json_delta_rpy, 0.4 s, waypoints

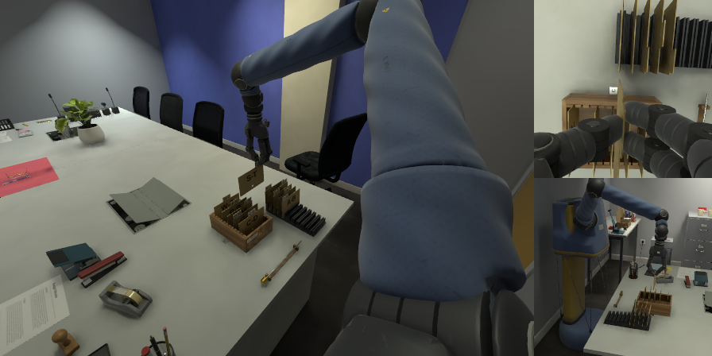R 750 -635 1068, -5 -5 -100, -99 -8 5, 0, tips 0 -10 175, 15 8 177, -15 8 177. Base. Head -44 31. Camera 120 -71 1489, 61 -60 -52, -70 -72 0

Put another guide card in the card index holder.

{"arm": {"position": {"x": 48.8, "y": 72.9, "z": -27.1}, "rotation": {"roll": 2.6, "pitch": -0.6, "yaw": 0.4}, "thumb": {"thumb_x": 0.0, "thumb_y": 26.5, "thumb_z": -15.1}, "index": {"index_x": 0.0, "index_y": -20.2, "index_z": -10.2}, "middle": {"middle_x": 0.0, "middle_y": -22.2, "middle_z": -11.2}}, "head": {"pan": 0.1, "tilt": 0.0}}
